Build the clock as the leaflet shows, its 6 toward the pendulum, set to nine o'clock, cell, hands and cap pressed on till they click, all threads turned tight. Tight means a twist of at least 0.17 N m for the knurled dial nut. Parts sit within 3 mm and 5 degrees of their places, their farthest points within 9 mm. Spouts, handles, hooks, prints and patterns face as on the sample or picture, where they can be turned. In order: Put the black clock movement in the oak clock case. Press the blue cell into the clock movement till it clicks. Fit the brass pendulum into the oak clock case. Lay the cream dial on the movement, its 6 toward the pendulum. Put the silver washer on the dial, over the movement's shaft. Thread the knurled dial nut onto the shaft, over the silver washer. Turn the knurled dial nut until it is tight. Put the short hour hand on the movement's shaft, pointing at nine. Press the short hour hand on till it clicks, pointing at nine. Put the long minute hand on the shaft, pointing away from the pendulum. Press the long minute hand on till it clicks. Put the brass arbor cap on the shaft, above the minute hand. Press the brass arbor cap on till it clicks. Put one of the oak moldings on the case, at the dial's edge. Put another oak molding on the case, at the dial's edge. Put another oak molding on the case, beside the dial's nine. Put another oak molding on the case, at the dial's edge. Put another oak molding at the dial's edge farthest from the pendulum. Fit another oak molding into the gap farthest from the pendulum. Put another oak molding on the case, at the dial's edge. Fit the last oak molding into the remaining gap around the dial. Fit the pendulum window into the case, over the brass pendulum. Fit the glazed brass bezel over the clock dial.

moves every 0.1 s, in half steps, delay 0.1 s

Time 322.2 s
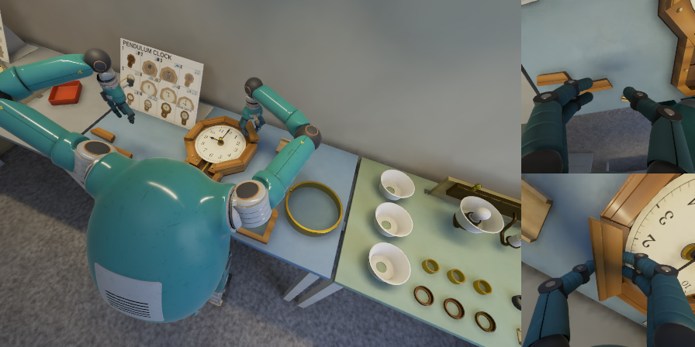C555 R505705450500600500406500467031t500476645i512524646m488524646e552653393 L381676431500600500579500439043t500531645i512471646m488470646e320625388

R498506498500498500500
R494512497
R492512497
R492512497
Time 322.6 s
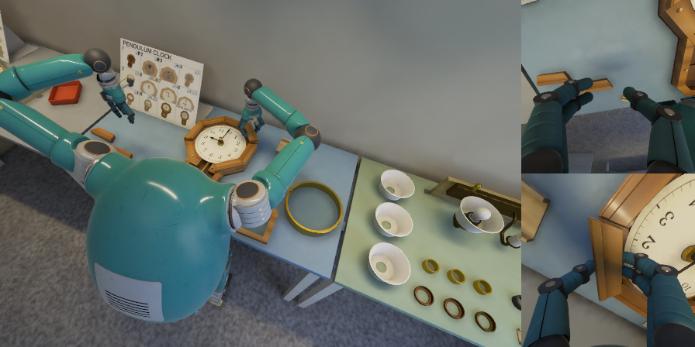C555 R504706450500600500406500466031t500476645i512524646m488524646e552654393 L381676431500600500579500439043t500531645i512471646m488470646e320625388

R494512497
R494512497
R496514499
R498514500
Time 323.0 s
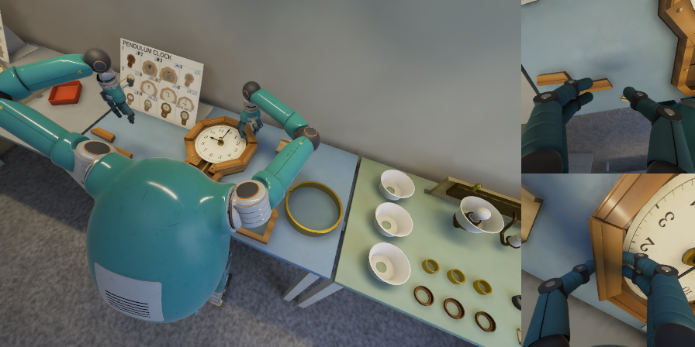C555 R503709449500600500406500466031t500476645i512524646m488524646e551656393 L381676431500600500579500439043t500531645i512471646m488470646e320625388

R500508500
R502504500
hold
hold
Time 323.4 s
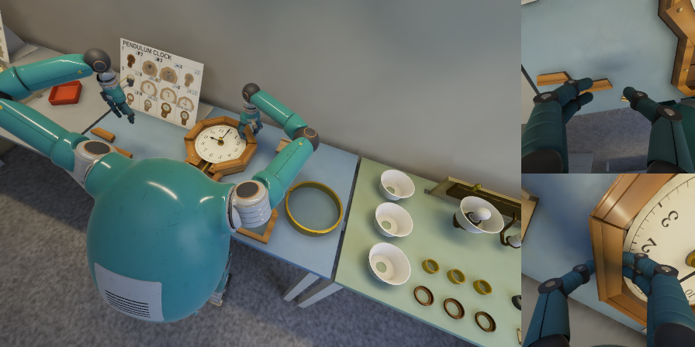C555 R503710450500600500406500466031t500476645i512524646m488524646e551656393 L381676431500600500579500439043t500531645i512471646m488470646e320625388

R500508500
R500514500
hold
hold
R500504498t500513496i500489497m500489497 L494510499500488500500t500505500i500495500m500496500
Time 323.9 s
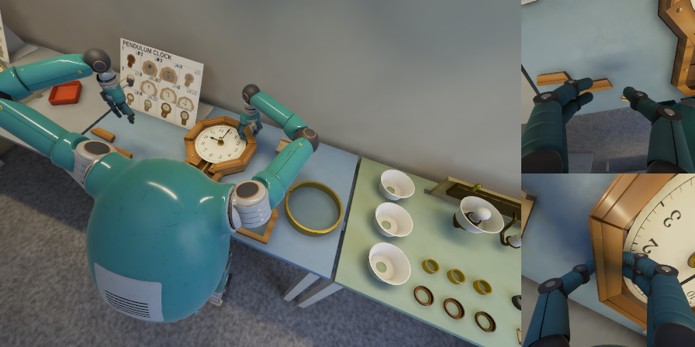C555 R503712450500600500406500466031t500476645i512524646m488524646e551657393 L381676431500600500579500439043t500531645i512471646m488470646e320625388

R500500498t500499500i500499500m500499500 L489520496500472500500
Rt500499500i500501500m500501500 L481532491500450500500i500496500
Rt500498500i500503500m500503500 L474544487500432500500m500498500
Rt500497500i500504500m500504500 L468554486500420500500
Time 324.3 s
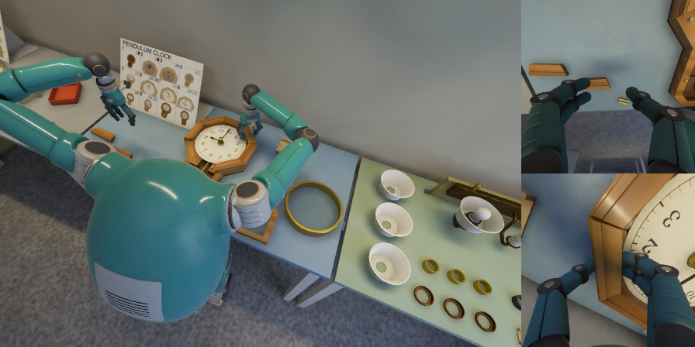C555 R503711449500600500406500466035t500473645i512526647m488525647e551657393 L378681430500600500593500463051t500535645i512467646m488467646e319622383

Rt500495500i500506500m500506500 L466556484500414500500e493484460
R500500500t500495500i500506500m500506500 L464558484500412500500e494486464
R500496502i500505500m500506500 L464558486500412498500
R500482502i500502500m500503500 L464560484500410500500
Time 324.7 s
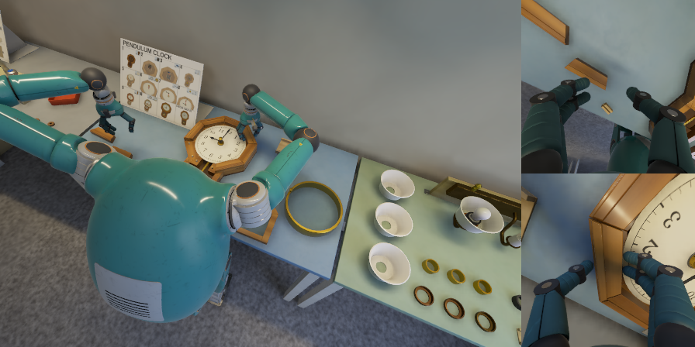C555 R503711449500600500406500466044t500469645i512530646m488530646e551657393 L371692427500600500598500519052t500535645i512466646m488466646e318619377

R503468496500498500500m500501500 L466558484502412500500
R516462478500490500500i500499500m500499500 L466554486502416500500
R532460455500480500500e545472465 L470548487500426500500
R550458434500470500500 L478536488500444500500
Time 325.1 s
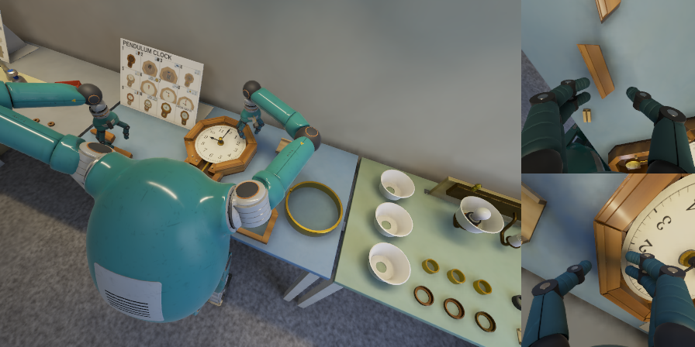C555 R505705446500600500408500461048t500467645i512532646m488532646e556652389 L362706423500600500561500579052t500535645i512466646m488466646e319615372

R561458419500464500500 L485524491500462500500
R564460414498462500500 L492512497500480500500
R564458414498460502500 L498504500
R564460414498460502500
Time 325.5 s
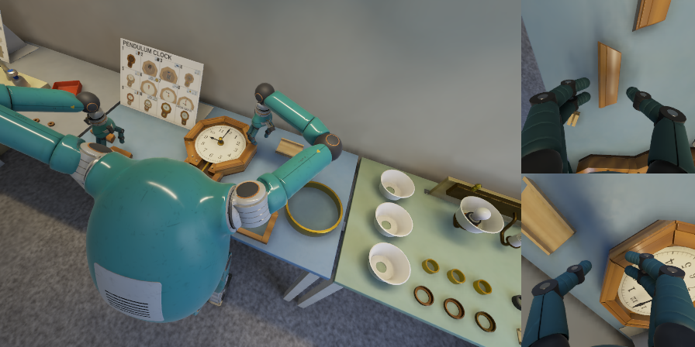C555 R518696429500600501422501438047t500467645i512532646m488532646e571646373 L360711422500600500539500592052t500535645i512466646m488466646e319615372

R564460414498460500500
R564458414500460500500
R564458412500460500500
R564458412498460500500
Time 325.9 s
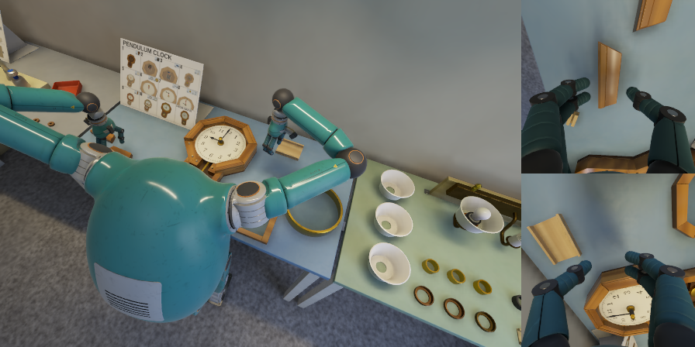C555 R531688412500600501441501419047t500467645i512532646m488532646e579641356 L360711422500600500540500592052t500535645i512466646m488466646e319615372

R561460415498462500500
R556464424498466500500
R550468434498470500500
R537476450498476500500
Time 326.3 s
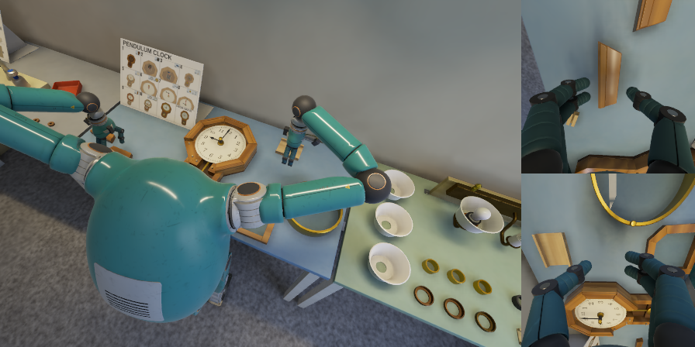C555 R545678392500600500468500405047t500467645i512532646m488532646e582628325 L360711421500600500540500592052t500535645i512466646m488466646e319615372

R524486468500484500500
R511492486
R505498497
hold
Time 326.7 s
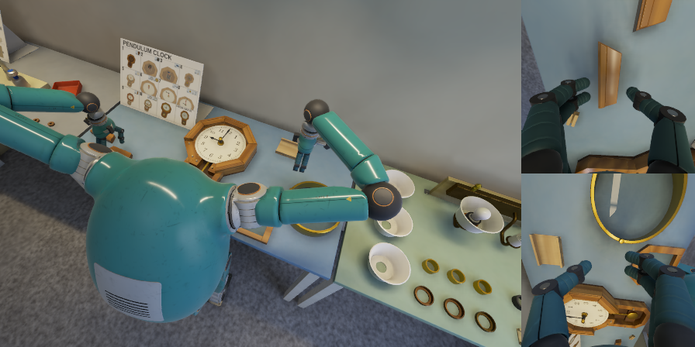C555 R550675385500600501478501402047t500467645i512532646m488532646e581624318 L360711421500600500540500592052t500535645i512466646m488466646e319615372

hold
L500514502
L498530502
L498536502
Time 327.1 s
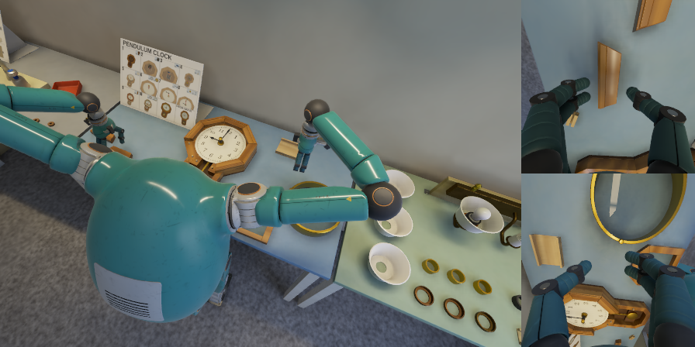C555 R550676386500600500478500403047t500467645i512532646m488532646e581625318 L360713422500600500540500592052t500535645i512466646m488466646e319616374

L498534502
L498530500
L500524498t500496500i500504500m500504500
L500514500t500495500i500505500m500505500
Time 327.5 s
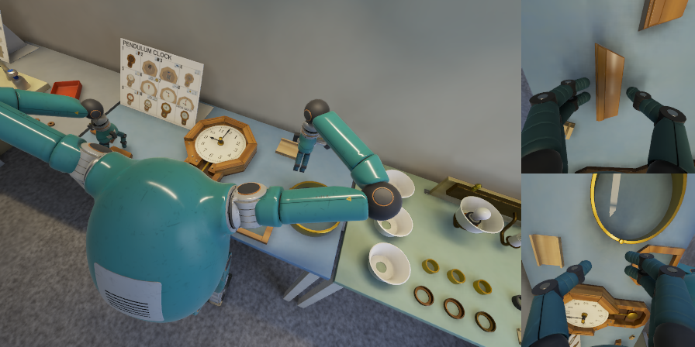C555 R550676386500600500478500403047t500467645i512532646m488532646e581625318 L359719422500600499540500592052t500535645i512466646m488466646e319618377

Lt500495500
Lt500495500i500505500m500505500
L500500500t500495500i500505500m500505500
Lt500495500i500505500m500505500
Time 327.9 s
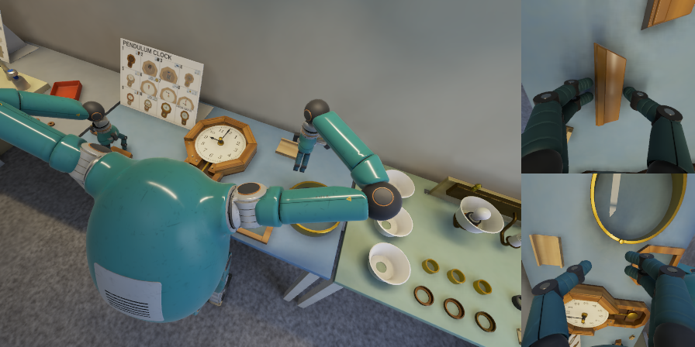C555 R550676386500600500478500403047t500467645i512532646m488532646e581625318 L359721422500600500540500592040t500529645i512472646m488472646e319619378

Lt500495500i500505500m500505500
Lt500501500i500500501m500501500
Lt500490497i500507498m500507498
L500498500t500480493i500514496m500514496
L500486500t500472488i500521492m500520493
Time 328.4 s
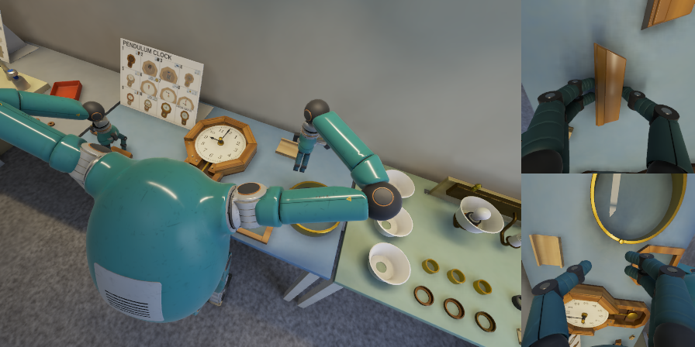C555 R550676386500600500478500403047t500467645i512532646m488532646e581625318 L359721422500600500540500592033t500526645i512475647m488475646e319619378

L500470500t500474489i500520493e499492482
L502450500i500522493m500521493
L508436501500502500500m500522493
L540442501500514500500
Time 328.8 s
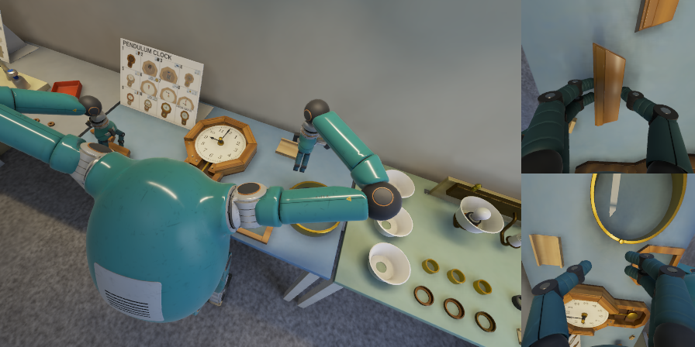C555 R550676386500600500478500403047t500467645i512532646m488532646e581625318 L360711422500600500540500591031t500524645i512476647m488476646e319616372

L579458503500524500500
L602476508500532500500
L612492507500536500500
L619500506500536500500
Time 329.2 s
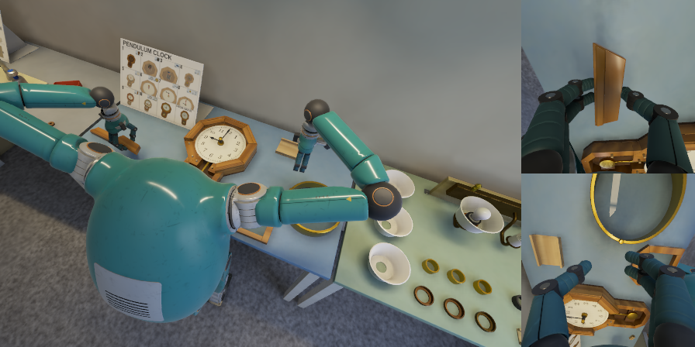C555 R550676386500600500478500403047t500467645i512532646m488532646e581625318 L380705423500600500560500580031t500524645i512476647m488476646e319625386

L619500506500536500500e541590627
L618500508500538500500e566582625
L616500508500538500500
L617500504500536500500
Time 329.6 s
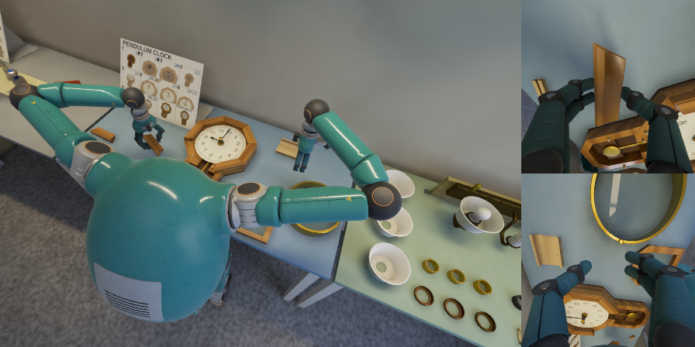C555 R550676386500600500478500403047t500467645i512532646m488532646e581625319 L406705425499600500580501560031t500524645i512476647m488476646e332644414

L617498504500536498500
L605500504500534498500
L591500504500530500500
L567500501500522500500
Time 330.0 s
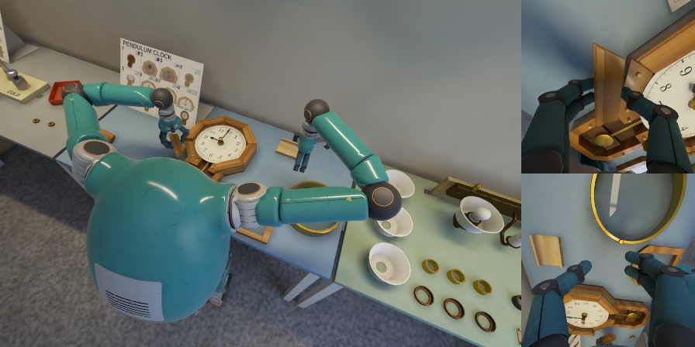C555 R550676386501600500478500403047t500467645i512532646m488532646e581625318 L426705426500600500592500540031t500524645i512476647m488476646e350652428

L542500501500514500500
L520500501
hold
L500500500500500498500
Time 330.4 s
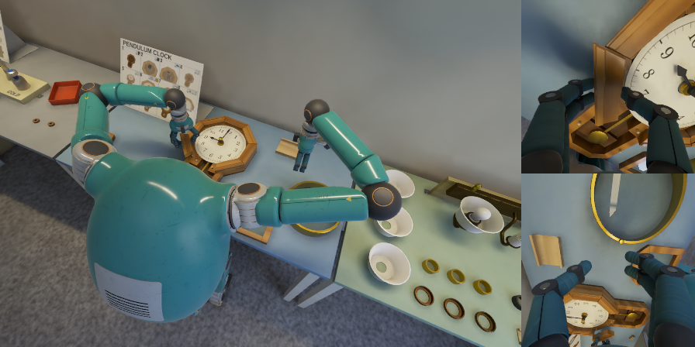C555 R550676386500600500478500403047t500467645i512532646m488532646e581625318 L434705426499600500595501532031t500524645i512476647m488476646e361654433

hold
L502500500
L507504497
L513508496
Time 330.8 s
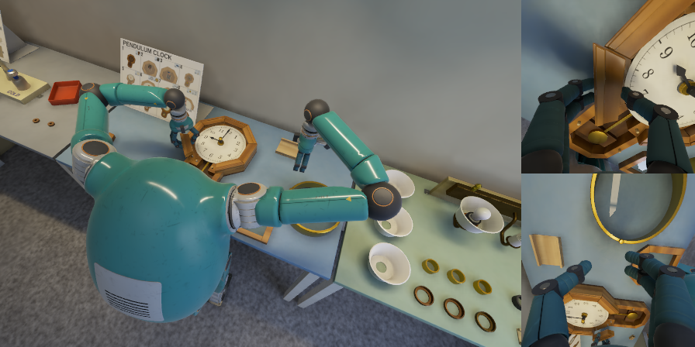C555 R550676386500600500478500403047t500467645i512532646m488532646e581625318 L435705426500600500595500532031t500524645i512476647m488476646e361654433

L513512498
L508512501
L506512503
L506512501
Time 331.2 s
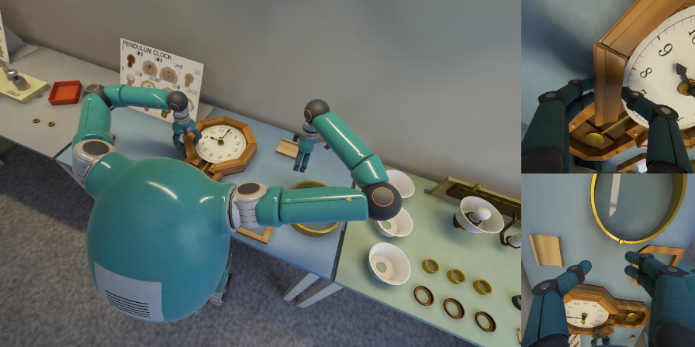C555 R550676386500600500478500403047t500467645i512532646m488532646e581625318 L437708426500600500595500532031t500524645i512476647m488476646e363657434

L504514501e504500501
L500514500
L500508500
L500504500
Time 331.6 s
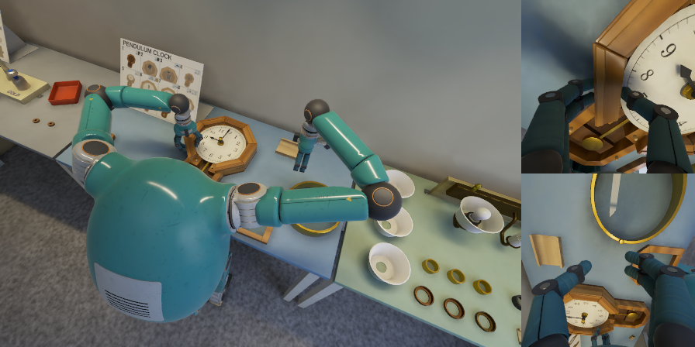C555 R550676386500600500478500403047t500467645i512532646m488532646e581625318 L437711426500600500595500532031t500524645i512476647m488476646e363657434

hold
hold
L500506500
L500512500t500475490i500522491
L500512500500500502500
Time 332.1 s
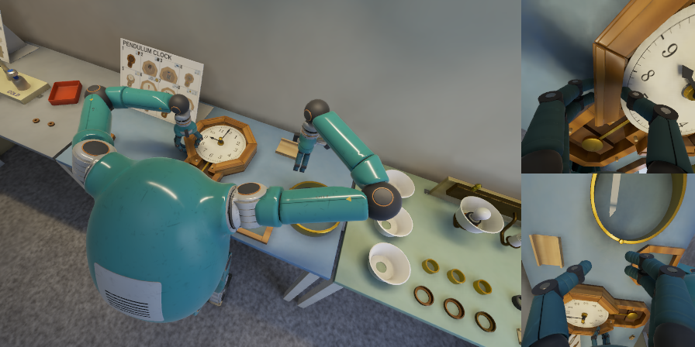C555 R550676386500600500478500403047t500467645i512532646m488532646e581625318 L437712426500600500595500532031t500524645i512476647m488476646e363658434

hold
hold
L500502500t500487496i500511497m500511497
L500500500t500500499i500500501m500501500
Lt500501500i500499500m500499500
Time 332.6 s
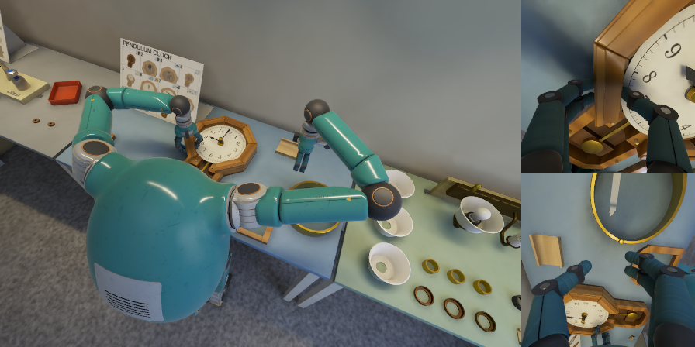C555 R550676386500600500478500403047t500467645i512532646m488532646e581625318 L437712426499600500595501532035t500527645i512474647m488474647e364658434

Lt500502500i500497500m500497500
Lt500503500i500497500m500496500
Lt500505500i500495500m500494500
L500498500t500505500m500496500
L500494500
L500480500
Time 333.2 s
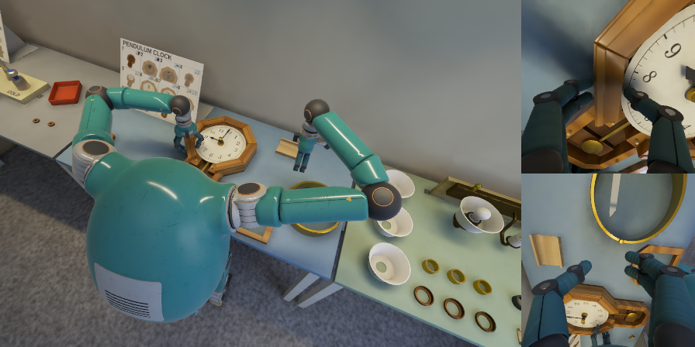C555 R550676386500600500478500403047t500467645i512532646m488532646e581625318 L437712426499600500595501532046t500532645i512469647m488469647e364658434

L494468501500498500500t500503501i500497500m500497500
L464470508500492500500
L430482516500486500500
L401496521500480500500t500501500
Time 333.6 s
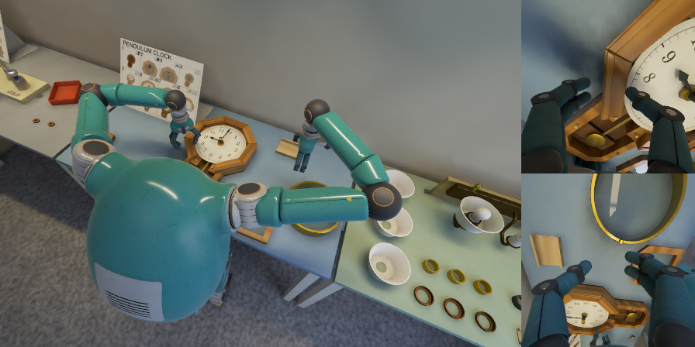C555 R550676386500600500478500403047t500467645i512532646m488532646e581625318 L430706428499600500593501537050t500534646i512467647m488467647e356653431

L384504525500476500500
L379506528500474500500
L379506528500474500500
L379506528500474500500
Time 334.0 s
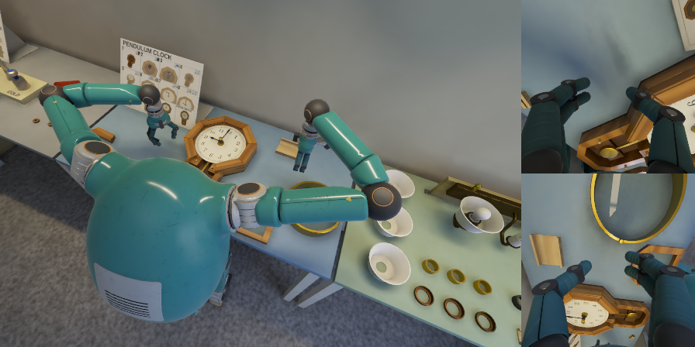C555 R550676386500600500478500403047t500467645i512532646m488532646e581625318 L404707434500600500584500554051t500535646i512467647m488466647e332646414

L378506528500474500500
L378506528500474500500
L379506528500474500500
L378506528500474500500
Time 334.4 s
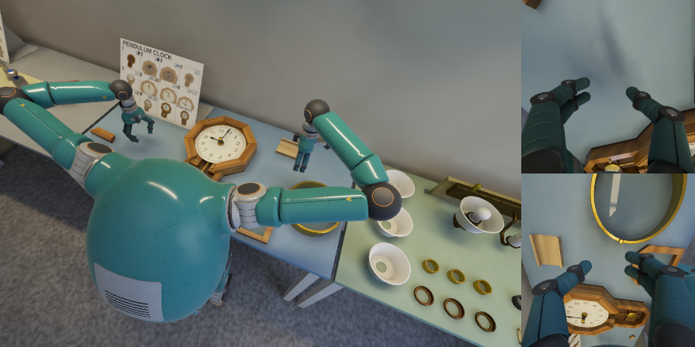C555 R550676386500600500478500403047t500467645i512532646m488532646e581625318 L378709439500600500571500570051t500535646i512467647m488466647e321633395

L378506526500474502500
L380506526500474502500
L382508526500474500500
L388506525500476500500
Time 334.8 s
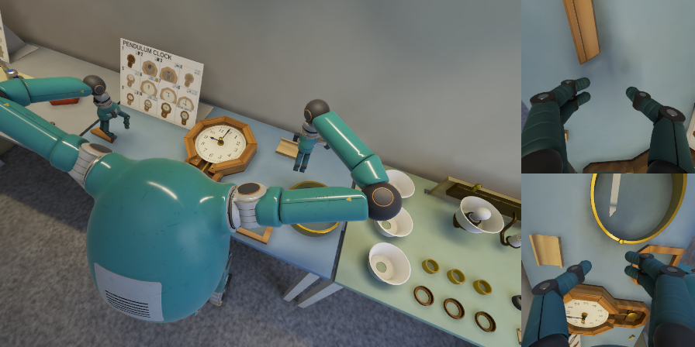C555 R550676386500600500478500403047t500467645i512532646m488532646e581625318 L351710445500600500556500583051t500535646i512467647m488466647e319624384

L401504521500480500500
L426504516500484500500e495502493
L452504510500490502500
L479502506502496502500
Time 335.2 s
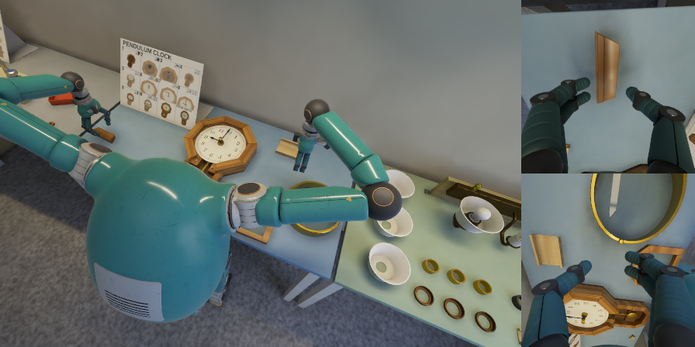C555 R550675386500600500478500403047t500467645i512532646m488532646e581624318 L334711449501600500546500589051t500535646i512467647m488466647e318623382

L494502501
hold
hold
L498516500
L496530499
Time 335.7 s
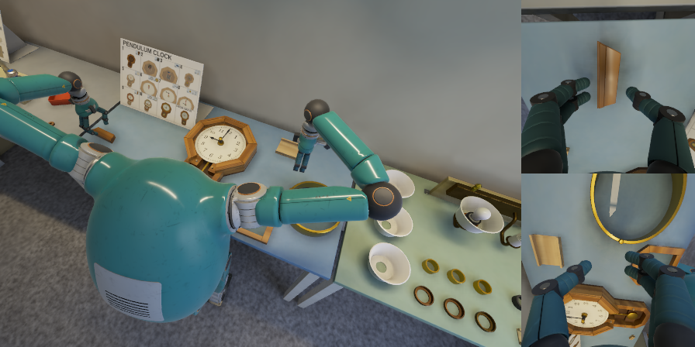C555 R550676386500600500478500403047t500467645i512532646m488532646e581624318 L333711449500600500545500589051t500535646i512467647m488466647e318623382

L496536499
L498532502
L500528500
L500524500t500496500i500504500m500504500
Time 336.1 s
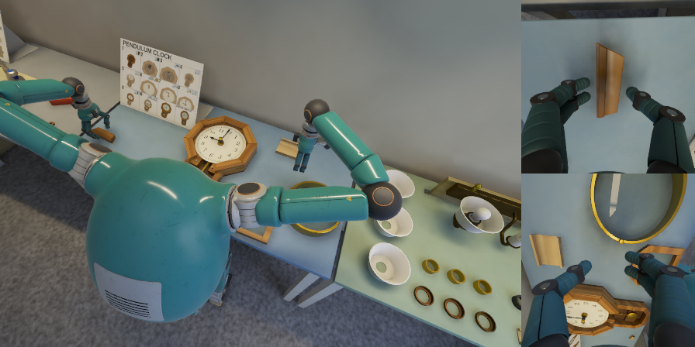C555 R550676386500600500478500403047t500467645i512532646m488532646e581624318 L333719449500600500545500589051t500535646i512467647m488466647e318626385

L500516500t500495500i500505500m500505500
Lt500495500i500505500m500505500
Lt500495500i500505500m500505500
L500500500t500495500i500505500m500505500
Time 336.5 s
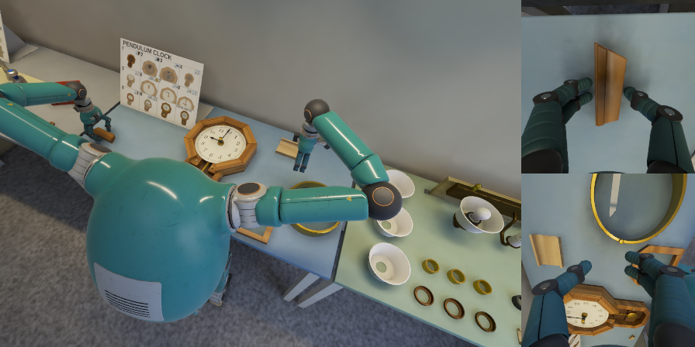C555 R550676386500600500478500403047t500467645i512532646m488532646e581624318 L332721449500600500545500589043t500531646i512470647m488470647e318627386

Lt500494500i500505500m500505500
Lt500495500i500505500m500505500
Lt500498500i500501500m500501500
Lt500489497i500508498m500508498
L500498500t500479492i500516495m500515495
L500486500t500473488i500521493m500521493
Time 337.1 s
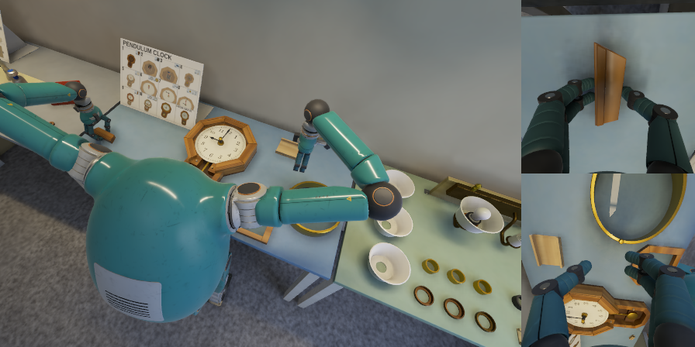C555 R550676386500600500478500403047t500467645i512532646m488532646e581624318 L332721449500600500545500589033t500525646i512475647m488475647e318627385

L500472500m500521493
L500452500t500474489i500523492m500522492
L500436500
L500424500
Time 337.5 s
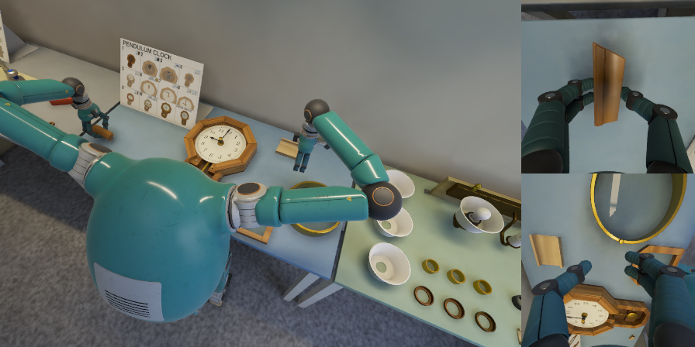C555 R550676386500600500478500403047t500467645i512532646m488532646e581624318 L332715449500600500545500589031t500524645i512475647m488475647e318624383

L500420500
L500432500
L500456500498500500500
L500480502
